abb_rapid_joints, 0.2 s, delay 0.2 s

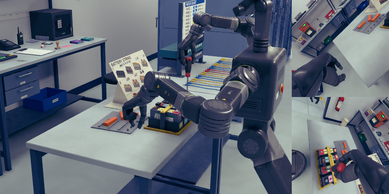R joints 128 64 -106 116 111 -73 7, 377 -226 322, -12 -11 -99, 70 70 -16, 26, tips 17 28 126, 23 71 129, 2 69 129, -10 41 66, -22 39 60. L joints 134 96 -127 128 76 -65 26, 366 371 201, 0 0 -100, -99 17 0, 6, tips 16 -32 124, 16 -62 126, 6 -43 74, -10 -40 66, -22 -39 59. Torso joints 374. Base. Camera -306 1658 792, 42 -85 -31, -90 -44 0
T_ROB_R: MoveAbsJ [128.5,64.2,-105.6,115.8,110.5,-72.6,6.9], vmax, fine, tool0;
T_ROB_R: g_MoveTo 26.4;
T_ROB_R: Set_thumb [17.4,28.4,125.6];
T_ROB_R: Set_index [23.3,71.0,128.5];
T_ROB_R: Set_middle [2.1,68.7,129.3];
T_ROB_R: Set_ring [-9.9,40.6,65.9];
T_ROB_R: Set_little [-21.7,38.8,59.7];
T_ROB_L: MoveAbsJ [134.2,96.3,-126.8,128.0,75.5,-64.6,26.2], vmax, fine, tool0;
T_ROB_L: g_MoveTo 6.0;
T_ROB_L: Set_thumb [15.5,-31.9,124.0];
T_ROB_L: Set_index [15.9,-62.5,125.7];
T_ROB_L: Set_middle [6.2,-43.3,73.9];
T_ROB_L: Set_ring [-9.8,-40.4,65.6];
T_ROB_L: Set_little [-21.6,-39.3,59.5];
Set_torso [374.1];
Set_base [0.0,0.0,0.0];

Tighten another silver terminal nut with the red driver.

T_ROB_R: MoveAbsJ [128.4,64.5,-105.6,115.9,110.4,-72.7,6.7], vmax, fine, tool0;
T_ROB_R: g_MoveTo 11.4;
T_ROB_R: Set_thumb [17.6,44.4,121.4];
T_ROB_R: Set_index [22.6,63.9,127.5];
T_ROB_R: Set_middle [2.2,61.2,127.5];
T_ROB_R: Set_ring [-10.0,40.8,65.1];
T_ROB_R: Set_little [-21.4,38.7,59.7];
T_ROB_L: g_MoveTo 6.2;
T_ROB_L: Set_thumb [15.4,-31.7,124.0];
T_ROB_L: Set_index [15.8,-62.4,125.7];
T_ROB_L: Set_middle [6.1,-43.3,74.0];
T_ROB_L: Set_little [-21.1,-39.4,58.8];
Set_base [0.1,0.1,0.0];
